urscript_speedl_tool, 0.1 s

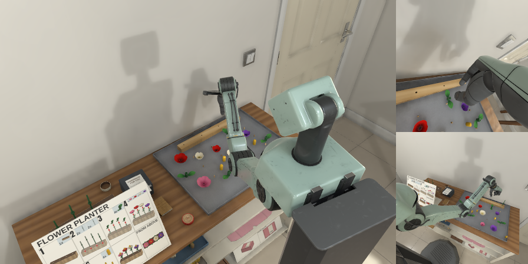R 117 1012 1284, 0 100 1, 13 -1 99, 11, tips 19 35 149, 21 77 150, 8 52 90, -13 48 79. Base. Camera 1215, -1 67 74, 100 1 0

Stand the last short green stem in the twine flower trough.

speedl(in_tool([-0.119, 0.205, 0.006, 0.03, -0.01, -0.04]), a=5)
rq_move(231)
set_thumb([0.000, 0.000, 0.000])
set_index([0.000, 0.000, 0.000])
set_middle([0.000, 0.000, 0.000])
set_ring([0.000, 0.000, 0.000])
set_base([0.000, 0.000, 0.00])
